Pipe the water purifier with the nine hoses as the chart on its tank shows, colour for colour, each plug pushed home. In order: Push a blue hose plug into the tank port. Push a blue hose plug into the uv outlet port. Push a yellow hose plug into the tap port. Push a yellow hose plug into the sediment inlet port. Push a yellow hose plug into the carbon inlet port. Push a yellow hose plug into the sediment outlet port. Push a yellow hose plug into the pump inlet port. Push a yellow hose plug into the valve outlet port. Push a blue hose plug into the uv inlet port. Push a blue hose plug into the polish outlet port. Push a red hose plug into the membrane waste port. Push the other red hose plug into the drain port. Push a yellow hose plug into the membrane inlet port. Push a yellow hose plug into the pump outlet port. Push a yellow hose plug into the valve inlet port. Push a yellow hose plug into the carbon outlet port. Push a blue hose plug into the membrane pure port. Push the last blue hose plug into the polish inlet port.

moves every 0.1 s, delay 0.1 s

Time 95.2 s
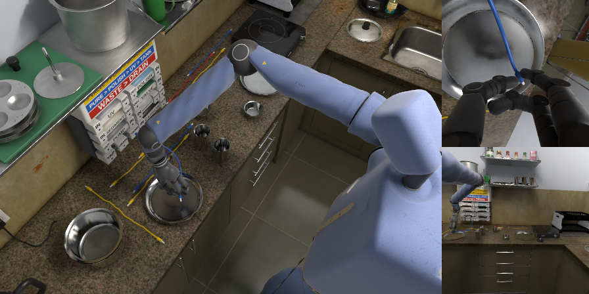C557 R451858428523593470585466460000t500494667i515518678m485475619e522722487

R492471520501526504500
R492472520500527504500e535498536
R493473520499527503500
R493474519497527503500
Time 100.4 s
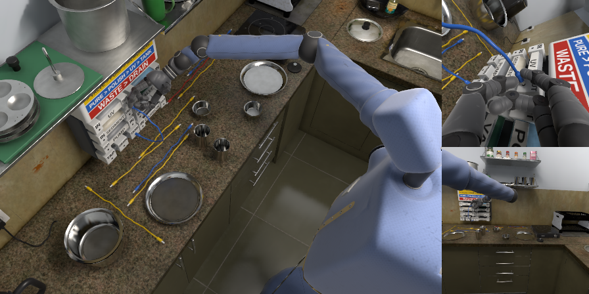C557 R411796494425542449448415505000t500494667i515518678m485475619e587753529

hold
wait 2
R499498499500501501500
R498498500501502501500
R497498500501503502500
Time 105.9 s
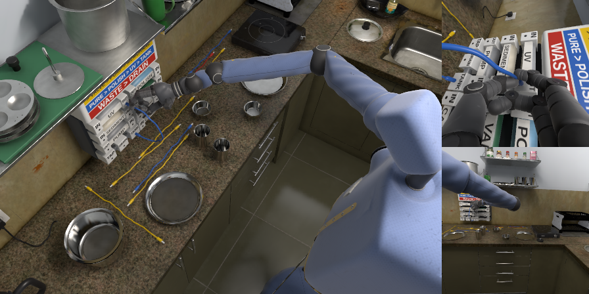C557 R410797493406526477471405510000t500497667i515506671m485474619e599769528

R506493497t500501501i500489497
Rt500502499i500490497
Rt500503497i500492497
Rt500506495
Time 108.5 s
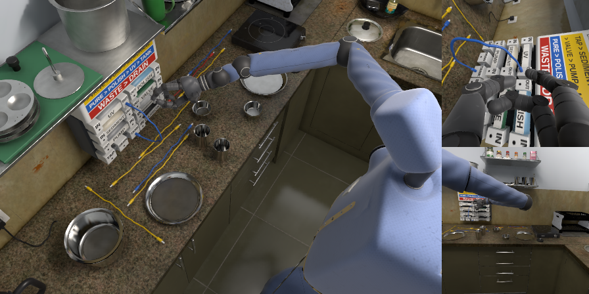C557 R441792496406527479470405509000t500490669i515528678m485474619e629762534

R517514455509499493500e499496501
R505519445510499492500
R501520444510499491500
R498520444510499491500
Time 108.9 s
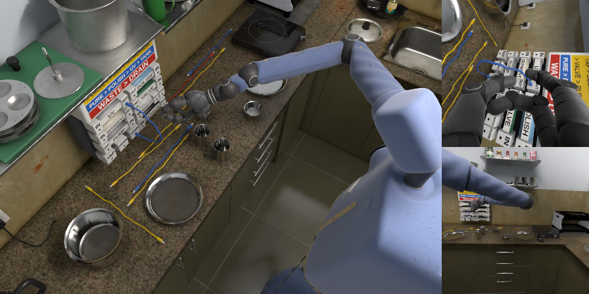C557 R445800476410540482460408497000t500490669i515528678m485474619e623762534

R495521447510499491500e459502495
R487524450511498490500
R478525455511498490500
R469528461510499490500
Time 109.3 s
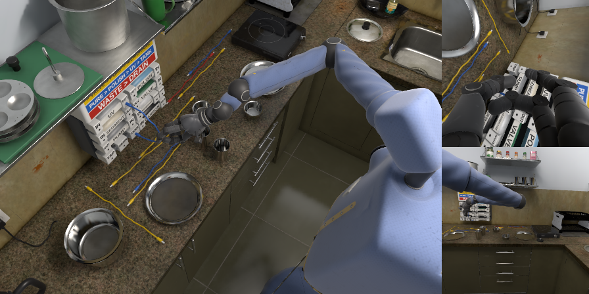C557 R440810456416553487449416482000t500490669i515528678m485474619e602764530

R463528468509499490500e433502479
R458528475509498491500e434497477
R456527481509498492500
R453526485508499492500
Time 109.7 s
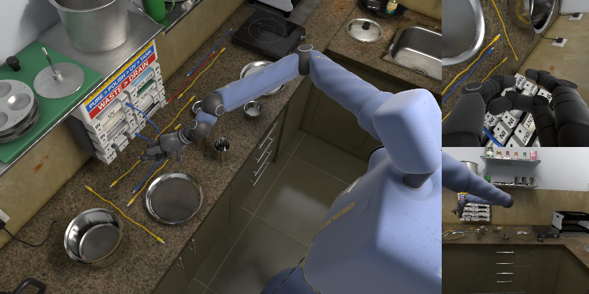C557 R422824445424565493440426471000t500490669i515528678m485474619e575765521

R452525489507499492500
R450525493507499493500e445497467
R449525495507499494500e448497465
R449524496506499494500e450496463
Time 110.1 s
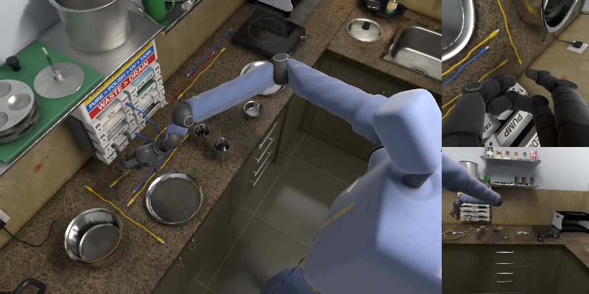C557 R402835442431573498433436463000t500490669i515528678m485474619e552764507

R449525497506499494500
R450527498506499494500
R451527498505499495500
R453528499505499495500
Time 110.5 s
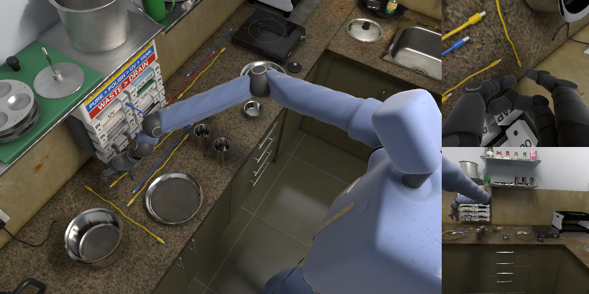C557 R380847442438579502429445457000t500490669i515528678m485474619e532764489

R456529499505499496500e456499444
R461528499505499496500
R467526500504499497500
R476525500
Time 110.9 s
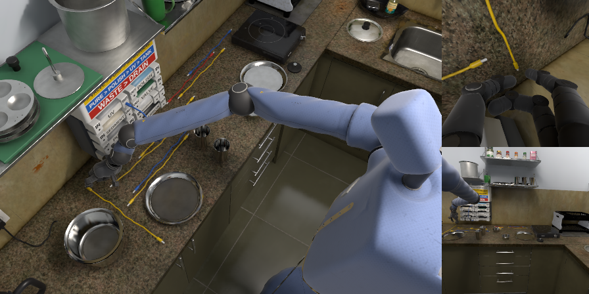C557 R363860442444583505426453452000t500490669i515528678m485474619e515763466

R485522501502500499500
R492515502
R496510501
hold
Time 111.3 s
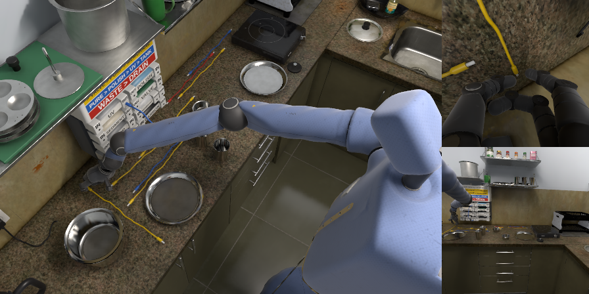C557 R358868443445583507425454451000t500490669i515528678m485474619e511766456

R501501498
hold
hold
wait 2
R501499499
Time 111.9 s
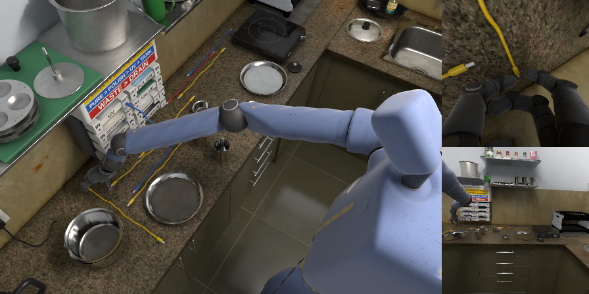C557 R358868443445583507426454451000t500490669i515528678m485474619e511766455

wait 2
R501498499
hold
R500499499
R498502498
R496506498500500501500
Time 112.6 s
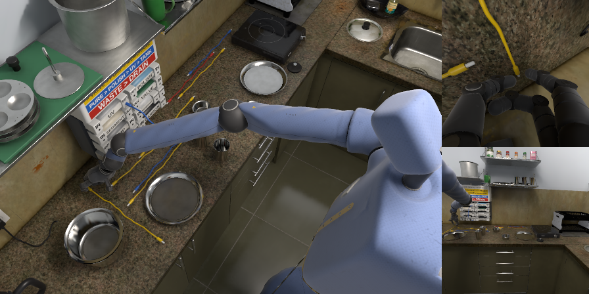C557 R358869443445583507426454451000t500490669i515528678m485474619e511767454

R495511499
R496513501
R497510500
R499505500
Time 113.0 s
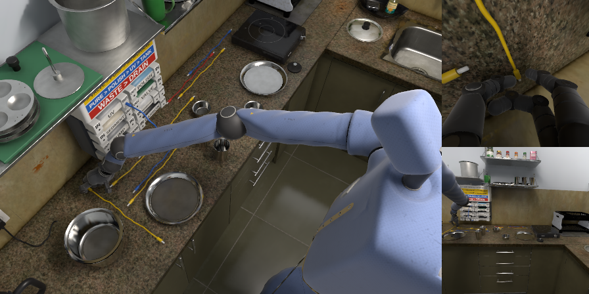C557 R356874443444583506426454451000t500490669i515528678m485474619e509769448

R501502500
R502500499t500501498
Rt500500497
Rt500497497
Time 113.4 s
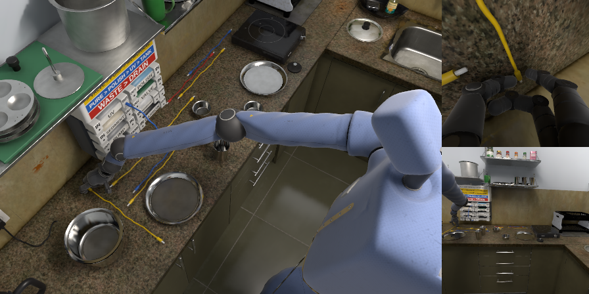C557 R356875443444583507426454452000t500492667i515528678m485474619e509770447

Rt500496497
Rt500497497
Rt500500497
Rt500504498
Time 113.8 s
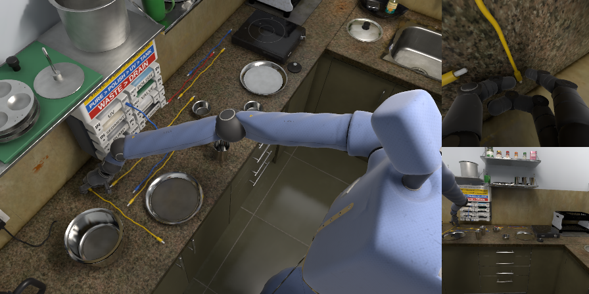C557 R356875443444583507426454451000t500490662i515528678m485474619e509770447

Rt500506500
Rt500502504
Rt500498506
Rt500497505
Rt500498503
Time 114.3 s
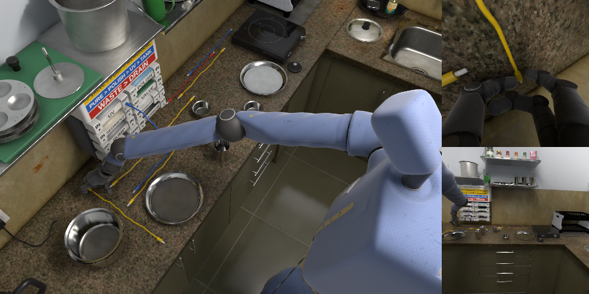C557 R356875443444583507426454452000t500492667i515528678m485474619e509770447

Rt500499501
Rt500500498i500488500
Rt500499497i500484498
Rt500497497i500483497
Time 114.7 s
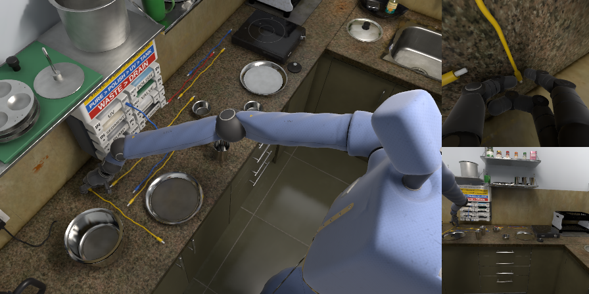C557 R356875443444583507426454452000t500492666i515520678m485474619e509770447

R501498498t500497497i500484496
Rt500500496i500482494
R502499499t500504497i500481493
Rt500510497i500480491
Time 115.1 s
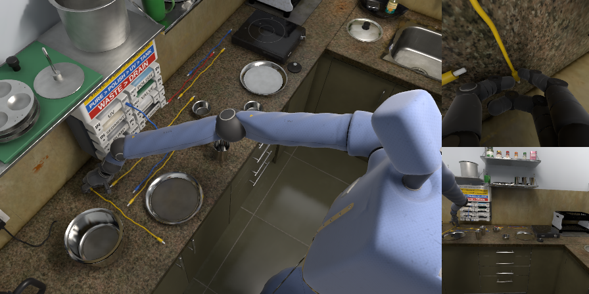C557 R355874443444582506426453452000t500487664i515512677m485474619e509769447

Rt500515496i500479489
Rt500519496i500478489
Rt500520495i500478489
Rt500522492i500478489
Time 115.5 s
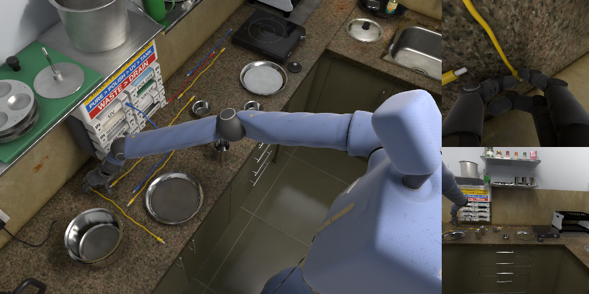C557 R356874443444582506426453452000t500492669i515514677m485474619e509769448

Rt500520489i500478489
Rt500514491i500478489
Rt500495500i500482492
Rt500489502i500513500
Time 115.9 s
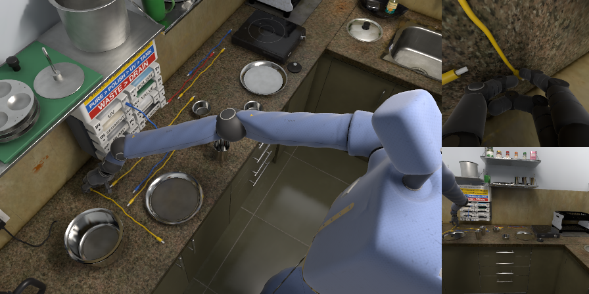C557 R356874443444582506426453452000t500492670i515514677m485474619e509769448

Rt500489499i500513500
Rt500490499i500516502
Rt500492498i500510501
Rt500498497i500502501
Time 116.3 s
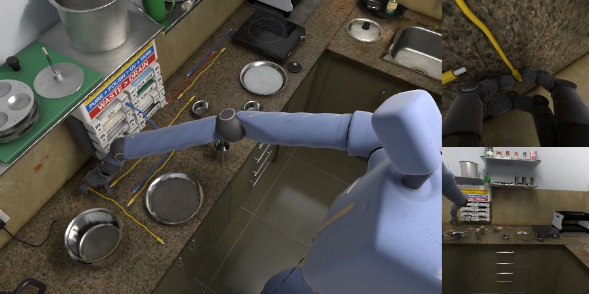C557 R355874443444583507426454451000t500484667i515528677m485474619e508769447

Rt500506496i500499501
Rt500512496i500497501
Rt500517497
Rt500506503
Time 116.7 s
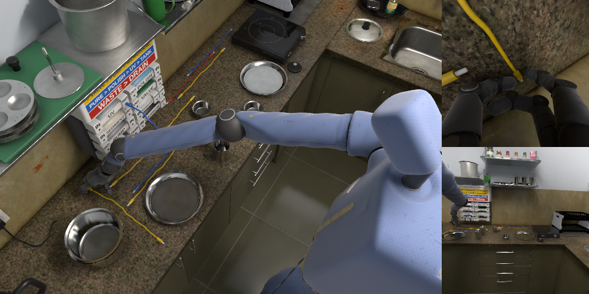C557 R356875443444583507426454452000t500496663i515527678m485474619e509770447

Rt500496506
Rt500489507
Rt500484507
Rt500481505
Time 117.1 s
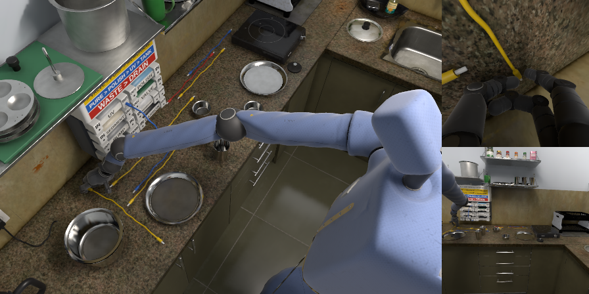C557 R356874443444582507426453452000t500491668i515526678m485474619e509769448

Rt500491502
Rt500500498
Rt500508495
R502500499t500512493
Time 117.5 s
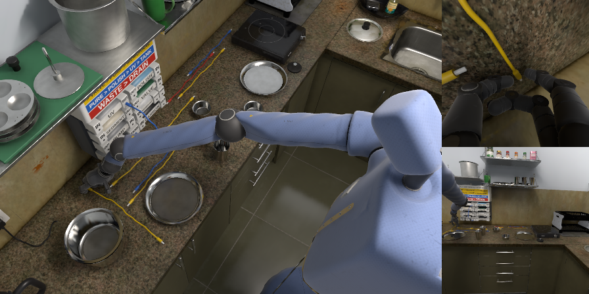C557 R356875443444583507426454451000t500488667i515526678m485474619e508769447

Rt500514492
Rt500504500
Rt500496505
Rt500492507
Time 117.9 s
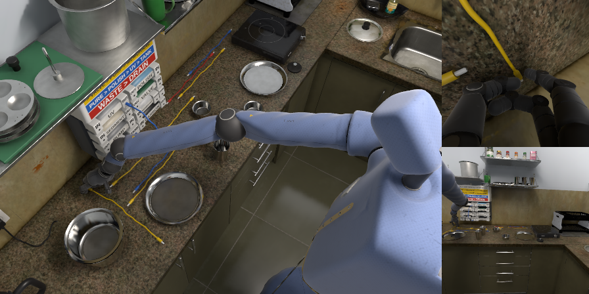C557 R356875443444583507426454452000t500497664i515526678m485474619e509769448

Rt500493506
Rt500491505i500486499
Ri500483497
Rt500499500i500482496
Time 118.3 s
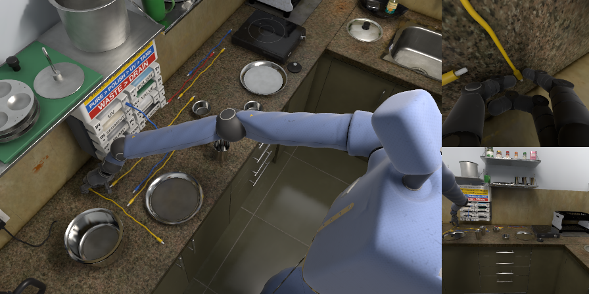C557 R355875443444583507426454452000t500489669i515516677m485474619e509769447

Rt500503496i500488496
Ri500484495
Rt500505495i500481493
Rt500508494i500480491
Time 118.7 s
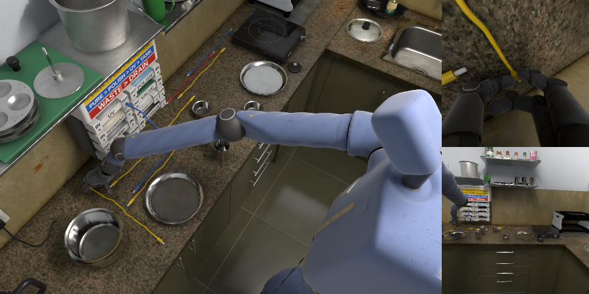C557 R355874443444582506426453452000t500487668i515511677m485474619e509769447

Rt500512493i500479489
Rt500516492i500479489
Rt500519490i500479489
hold
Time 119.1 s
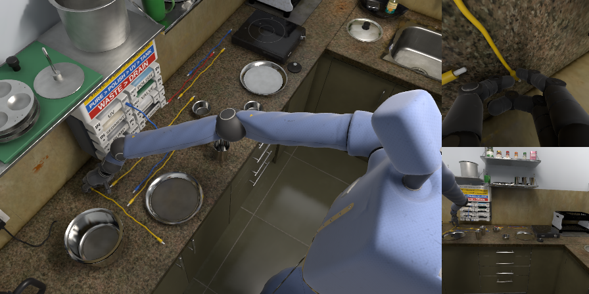C557 R355874443444582506426453452000t500488669i515510676m485474619e509769448

hold
Rt500504500i500490496
R502498499t500507498i500484493
R503494498t500510495i500480491
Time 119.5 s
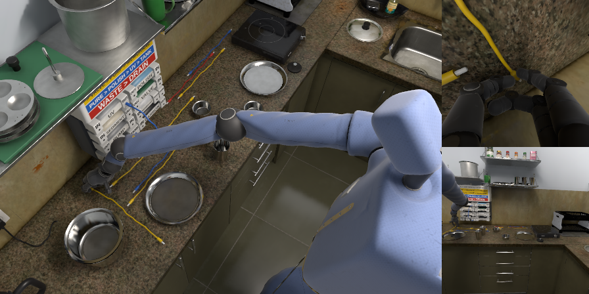C557 R356874443444582506426453452000t500488670i515510676m485474619e509769448

R505487497i500479489
R508477496i500479489
R511470496499500501500e506488525
R513468496
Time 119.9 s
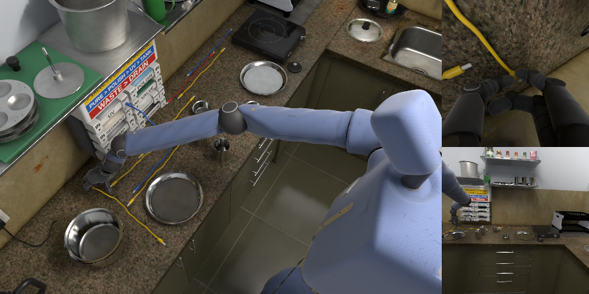C557 R358867442443582507426453452000t500487671i515508675m485474619e512766458

R514465495499501500500
R516460493498501500500
R518453492498501500500
R522449493498501500500e512482528
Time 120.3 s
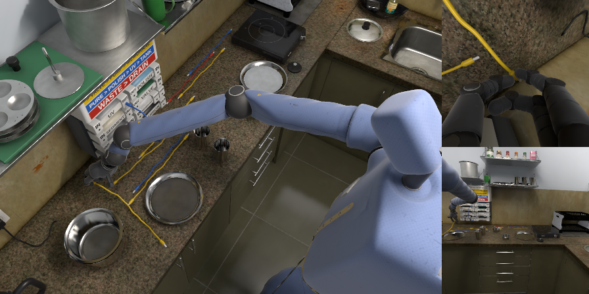C557 R365850440443582506426451454000t500487671i515507675m485474619e517761471

R523447492498501500500e511479526
R523447492497501500500e511480524
R524448491497501500500e510481521
R524446492497501500500e511482520
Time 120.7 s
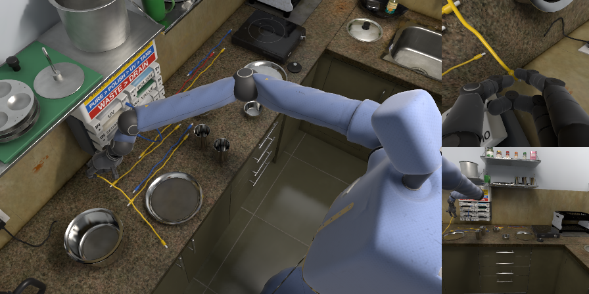C557 R375828437441581504426449457000t500487671i515507675m485474619e523752483

R525447492497501500500e510482518
R525448492497501500500e510482517
R526448493497502500500e510482516
R526448495496502501500e511482516
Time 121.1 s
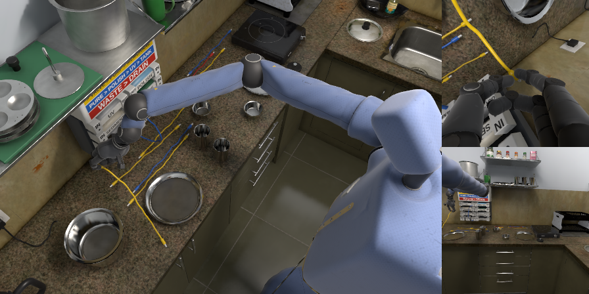C557 R386807435440580502426446461000t500487671i515507675m485474619e529744492

R527448496496502501500e512480517
R528449500495503501500
R528453503493504501500
R526460508492504501500
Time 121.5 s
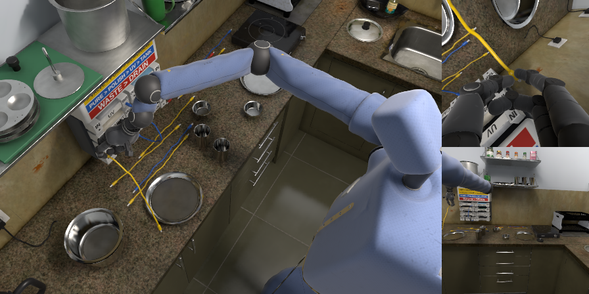C557 R397786435438578499426441468000t500487671i515507675m485474619e535737500

R524467510492504501500
R519474508494503501500
R515478506495502501500
R513481505495502501500
